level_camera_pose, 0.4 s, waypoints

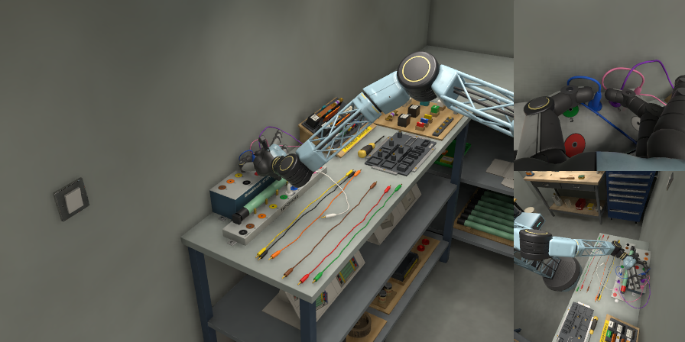R -82 978 1689, -50 25 83, 82 -16 55, 17, tips 0 -22 158, 30 124 157, 0 19 160, -30 125 157. Base. Camera 1099, -4 52 85, 100 7 0
R479744672450525583582484555017t500500500i500500500m500500500r500500500 B500500500

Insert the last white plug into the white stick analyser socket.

R495736652455549575589519541017t500499500
